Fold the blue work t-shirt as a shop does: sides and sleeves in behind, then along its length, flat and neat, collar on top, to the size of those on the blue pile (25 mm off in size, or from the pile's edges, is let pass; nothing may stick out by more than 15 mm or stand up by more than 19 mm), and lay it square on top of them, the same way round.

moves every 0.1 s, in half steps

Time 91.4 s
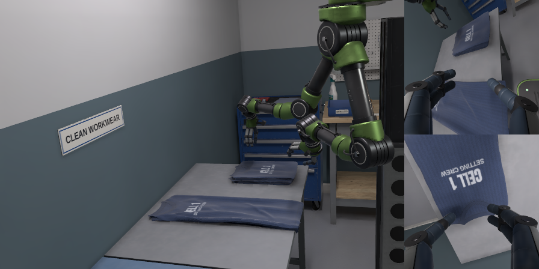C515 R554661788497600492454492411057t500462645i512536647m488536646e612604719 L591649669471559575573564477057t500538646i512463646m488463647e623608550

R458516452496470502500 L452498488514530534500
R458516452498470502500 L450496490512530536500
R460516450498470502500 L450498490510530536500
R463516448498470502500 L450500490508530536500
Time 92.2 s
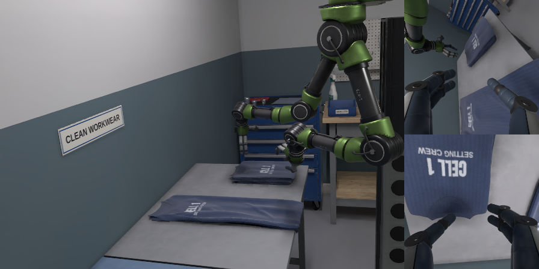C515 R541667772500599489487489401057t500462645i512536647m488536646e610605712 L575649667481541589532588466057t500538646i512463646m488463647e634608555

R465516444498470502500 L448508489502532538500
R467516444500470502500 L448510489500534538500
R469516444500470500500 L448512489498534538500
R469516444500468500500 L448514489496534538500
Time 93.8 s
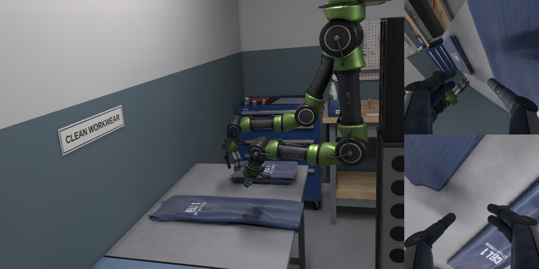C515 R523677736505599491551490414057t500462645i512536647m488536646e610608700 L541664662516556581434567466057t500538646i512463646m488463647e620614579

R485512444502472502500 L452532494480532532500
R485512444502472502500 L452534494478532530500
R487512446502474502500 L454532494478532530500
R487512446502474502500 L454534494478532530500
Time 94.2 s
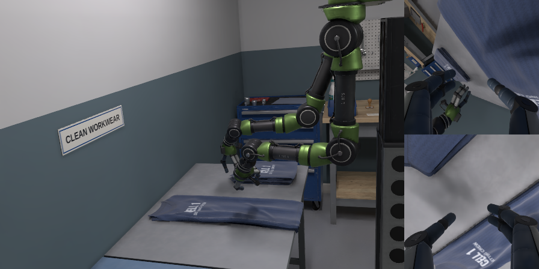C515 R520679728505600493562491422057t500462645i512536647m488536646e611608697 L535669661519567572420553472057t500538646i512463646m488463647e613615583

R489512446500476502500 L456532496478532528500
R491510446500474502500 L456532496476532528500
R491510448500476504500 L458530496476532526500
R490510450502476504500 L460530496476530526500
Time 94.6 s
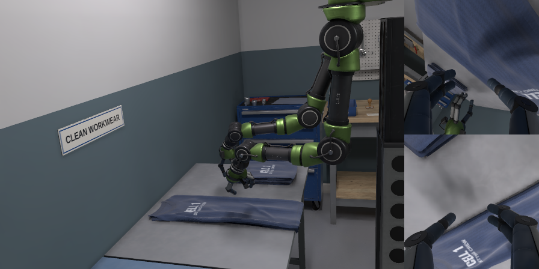C515 R518681719505600495573493432057t500462645i512536647m488536646e612609695 L526675660520579558408536483057t500538646i512463646m488463647e606614586

R492510452502478504500 L460528496476530524500
R494510450502478502500 L460526496476528524500
R494510452502478502500 L462524496476528522500
R494508452502478502500 L462522498476528522500
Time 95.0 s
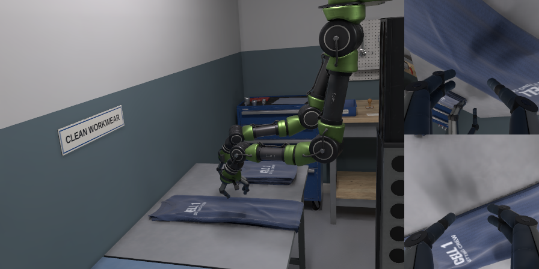C515 R516683711504600496581494442057t500462645i512536647m488536646e612609693 L520680659518588544403522494057t500538646i512463646m488463647e601614590

R494508456502480504500 L464520498476526520500
R496508456502480504500 L464518498476526520500
R496508458502480504500 L468516496476524520500
R498506458500482502500 L468516498476524518500
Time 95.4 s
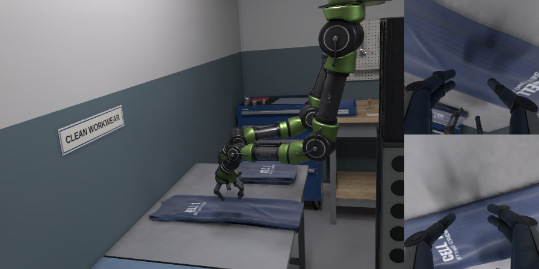C515 R515684706503600498586496450057t500462645i512536647m488536646e613609691 L515683658514594531401513505057t500538646i512463646m488463647e596613594

R498506460500482502500 L470514496476524516500
R498506462500484502500 L470512498478522516500
R500506464502484504500 L472510498478522516500
R500504464502484504500 L474508498480520514500
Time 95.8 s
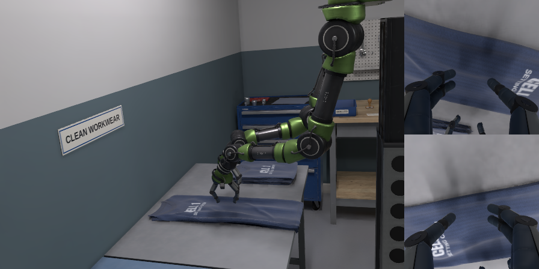C515 R515686699502600499591498459057t500462645i512536647m488536646e614610690 L509686658508598515402505518057t500538646i512463646m488463647e592611597

R500504466502484504500 L476508498480520512500
R500504468502486502500 L476506498480518512500
R500504470500488502500 L478506498482518512500
R502504474500488502500 L480504498482516510500
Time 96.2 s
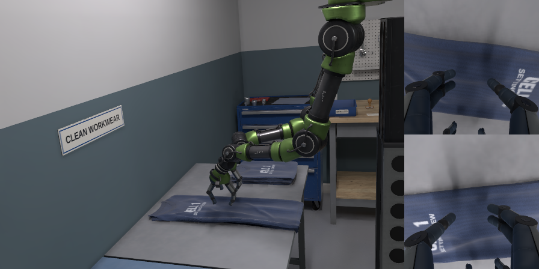C515 R514686694501600500594499466057t500462645i512536647m488536646e615610689 L505687657503600505404502526057t500538646i512463646m488463647e589610600

R502502482 L486500498
hold
L498498500498502502500
R502498498 L500498500
hold
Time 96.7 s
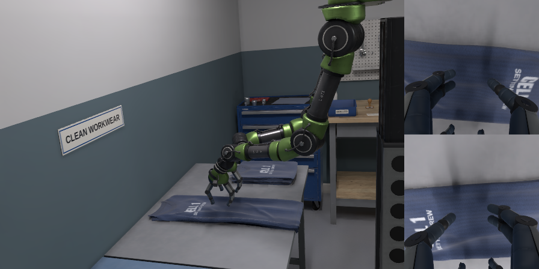C515 R515687692500600500595500469057t500462645i512536647m488536646e615610688 L503687657501600500405500531057t500538646i512463646m488463647e587609602

hold
hold
hold
R502500500
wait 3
R502502500 L502502500
R502506498 L504508500
R502512496 L504512502
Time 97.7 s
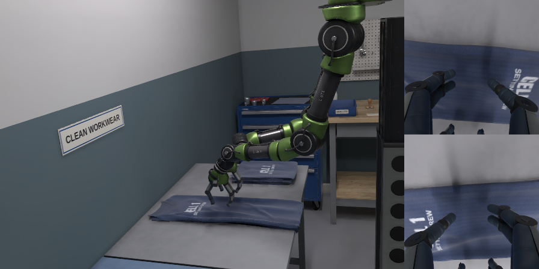C515 R515688692500600500595500469057t500462645i512536647m488536646e615610688 L503688657500600500405500531057t500538646i512463646m488463647e587609602

R502516494 L504516504
R502520494 L504518506
R500522494 L504522506
R500524494 L506524506
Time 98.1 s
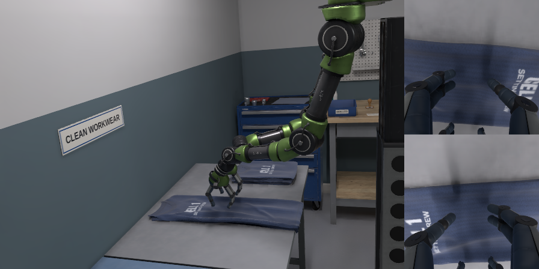C515 R514690691500600500595500469057t500462645i512536647m488536646e614610688 L503690658500600500405500531057t500538646i512463646m488463647e586609603

R500526492 L506526506
R500526492 L506526506
R500526492 L504526504
R500526492 L504526504
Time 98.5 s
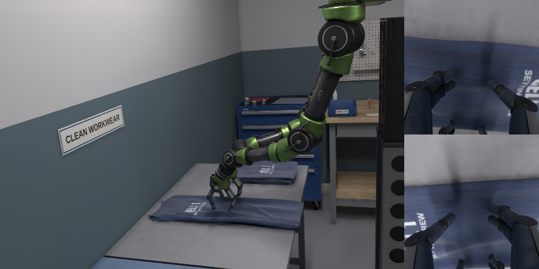C515 R514694690500600500595500469057t500462645i512536647m488536646e612609688 L504695659500600500405500531057t500538646i512463646m488463647e585608604

R502528494 L504526504
R502526496 L504526502
R502524498 L502526500
R502522498 L502524500
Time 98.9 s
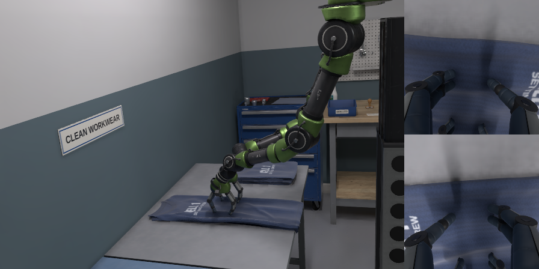C515 R514699689500600500595500469057t500462645i512536647m488536646e610608687 L504700659500600500405500531057t500538646i512463646m488463647e583607606

R502522500 L502520500
R502518500 L502516500
R502514500 L502514500
R502508500
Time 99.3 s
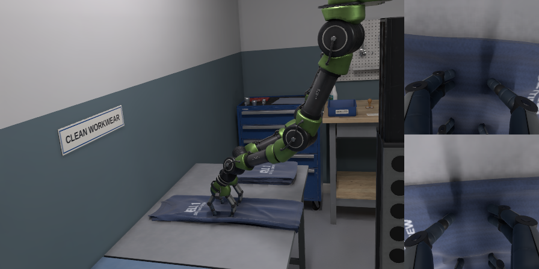C515 R514703689500600500595500469057t500462645i512536647m488537646e608607687 L504703660500600500405500531057t500538646i512463646m488463647e581606607

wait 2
Rt500499501 L502504498
Ri500501500
Lt500501499
Rt500501500i500499500 Lt500500499
Rt500505499i500496500m500496500 Lt500495499i500504500m500504500
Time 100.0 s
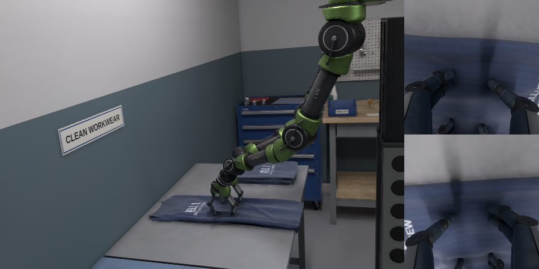C515 R514703689500600500595500469057t500463646i512537647m488537646e607607687 L504703660500600500405500531057t500538645i512463646m488463646e581606608

Rt500510498i500492499m500492499 L502502498t500489498i500508499m500508499
Rt500513498i500489499m500489499 Lt500485498i500512499m500512499
Rt500512498i500489499m500489499 Lt500484497i500513498m500513498
Lt500490499
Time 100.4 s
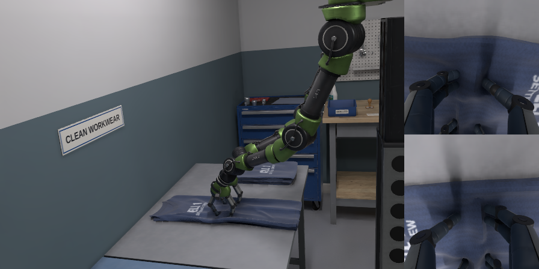C515 R514703690500600500595500469036t500474644i512528646m488528646e607607687 L504703660501600500405500531034t500524643i512473645m488473645e581606608

Lt500495500i500505500m500506500
Rt500499501i500499500m500500501 Lt500502501i500500501m500500501
Rt500494502i500503501m500504501 Lt500508502i500495501m500495501
Rt500491502i500506501m500506501 Lt500511502i500493501m500493501
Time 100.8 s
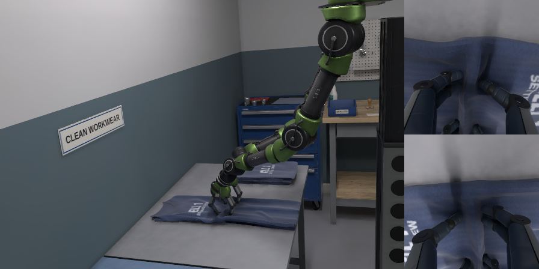C515 R514703690500600500595500469032t500476644i512525646m488525646e607607687 L504703660500600500405500531029t500522643i512476645m488476645e581606607

Rt500492501i500506501m500506501 Lt500510502i500492501m500492501
Rt500493501i500506501m500506501 Lt500508502i500493502m500493502
Ri500505501m500505501 Lt500506501m500494501
Rm500505501 Lt500505501i500496501m500496501
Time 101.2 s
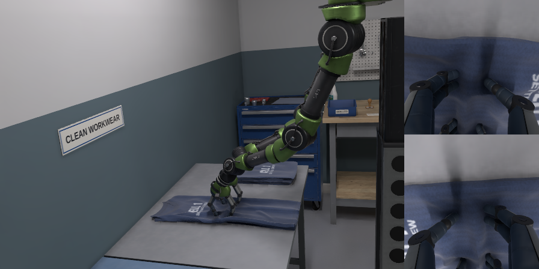C515 R514703690500600500595500469045t500467645i512530646m488530646e607607687 L504703660500600500405500531045t500532646i512469647m488469646e581606607

Ri500502500m500502500 Lt500502500i500498500m500498500
Rt500507498i500495499m500495499 Lt500493498i500505499m500505499
Rt500515496i500489498m500489498 Lt500484496i500511498m500511498
Rt500522493i500484496m500483496 Lt500477493i500517496m500517496
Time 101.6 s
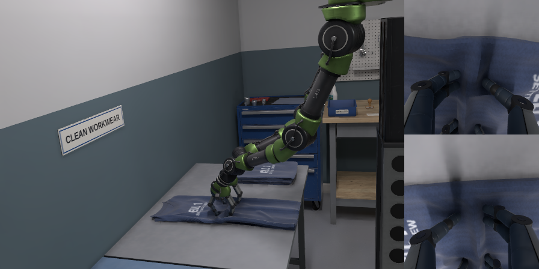C515 R514703690500600500595500469032t500476643i512525645m488525645e607607687 L504703659500600500405500531032t500524643i512475645m488475645e581606607

Rt500520494i500483496m500483496 Lt500478493i500518496m500518496
Rt500511497i500489498m500489498 Lt500487496i500512497
Rt500502502i500496501m500496501 Lt500497501i500505500m500505500
Rt500498502i500500501m500500501 Lt500502503i500501501m500501501
Rt500493504i500504502m500504502 Lt500507504i500496502m500496502
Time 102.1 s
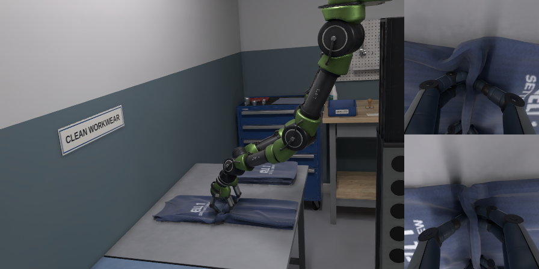C515 R514703690500600500595500469009t500488641i512514644m488514644e608607687 L504704659500600500405500531008t500511641i512486644m488486644e581606607

Rt500489504i500509503m500509503 Lt500512505i500491503m500491503
Rt500488504i500510503m500510503 Lt500513504i500490503m500490503
Rt500490502i500510502m500510502 Lt500512503i500490502m500490502
Rt500492501i500508501m500508501 Lt500509501i500492501m500492501
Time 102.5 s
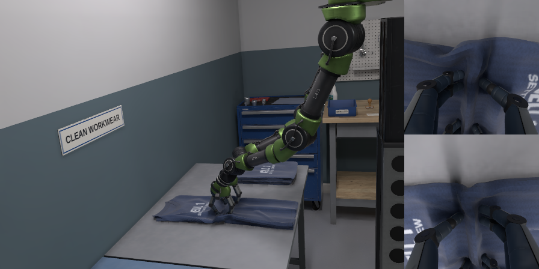C515 R514703690500600500595500469028t500476645i512522646m488521646e607607687 L504703660500600500405500531027t500523645i512478646m488478646e581606607

Rt500494501i500507501m500507501 Lt500507501i500493501m500494501
Lt500505501m500495501
Rt500503499i500498500m500498500 Lt500497500i500502500m500502500
Rt500514496i500490498m500490498 Lt500486496i500510498m500510498
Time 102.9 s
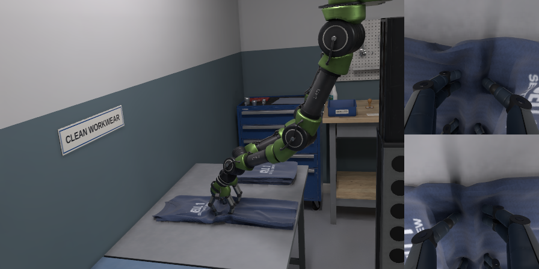C515 R514703690500600500595500469036t500472646i512526646m488526646e607607687 L504703660500600500405500531036t500527646i512474646m488474647e581606607

Rt500523492i500483495m500483495 Lt500477492i500518495m500517495
Rt500524491i500481494m500481494 Lt500476490i500519494m500519494
Rt500517493i500485495m500485495 Lt500484493i500514495m500514495
Rt500507498i500492498m500492498 Lt500494499i500507499m500507499
